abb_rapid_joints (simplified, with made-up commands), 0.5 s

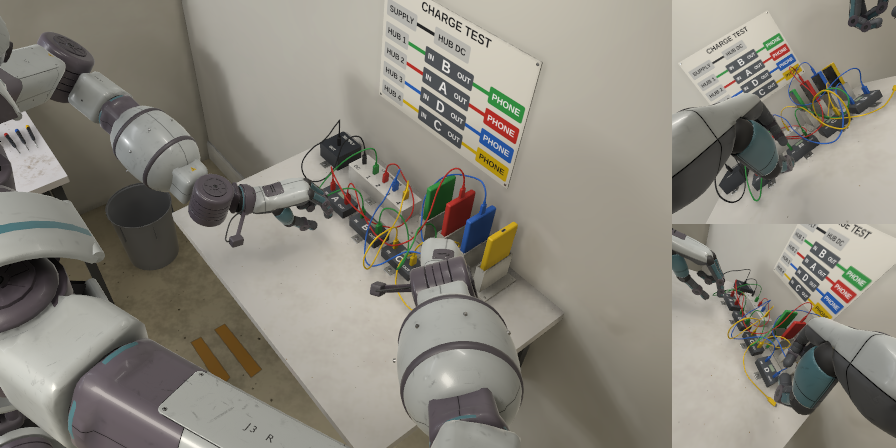R joints 98 70 -109 116 57 -25 25, 630 -250 974, 16 8 -98, 76 63 18, 3, tips 24 41 133, 27 75 135, 9 54 93. L joints 67 52 -98 121 -28 -59 99, 611 89 893, 55 -15 -82, -79 22 -57, 10, tips 21 -37 153, 23 -79 155, 8 -55 93. Torso joints 542. Base. Camera 73 -696 1882, 41 55 -73, 80 -60 0
T_ROB_R: MoveAbsJ [98.3,69.5,-108.6,116.5,56.6,-25.3,24.8], v10, fine, tool0;
T_ROB_R: g_MoveTo 3.5;
T_ROB_R: Set_thumb [24.3,40.6,133.0];
T_ROB_R: Set_index [26.6,74.8,135.0];
T_ROB_R: Set_middle [8.5,54.1,92.8];
T_ROB_L: MoveAbsJ [66.8,52.0,-97.7,121.4,-28.3,-58.6,99.3], v10, fine, tool0;
T_ROB_L: g_MoveTo 10.0;
T_ROB_L: Set_thumb [21.4,-36.5,153.2];
T_ROB_L: Set_index [23.5,-79.1,155.2];
T_ROB_L: Set_middle [8.4,-54.8,93.2];
Set_torso [542.2];
Set_base [0.0,0.0,0.0];

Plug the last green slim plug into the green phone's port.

T_ROB_R: MoveAbsJ [104.6,58.5,-110.9,106.3,95.9,-35.2,-16.4], v100, fine, tool0;
T_ROB_R: g_MoveTo 3.6;
T_ROB_R: Set_thumb [24.2,41.1,132.7];
T_ROB_R: Set_index [26.4,75.3,135.2];
T_ROB_R: Set_middle [8.6,54.2,93.7];
T_ROB_L: MoveAbsJ [66.8,52.0,-97.7,121.5,-28.3,-58.7,99.2], v10, fine, tool0;
T_ROB_L: g_MoveTo 10.1;
T_ROB_L: Set_thumb [21.6,-36.2,153.9];
T_ROB_L: Set_index [23.4,-78.9,155.2];
T_ROB_L: Set_middle [8.4,-54.7,93.2];
Set_base [0.0,0.1,0.0];
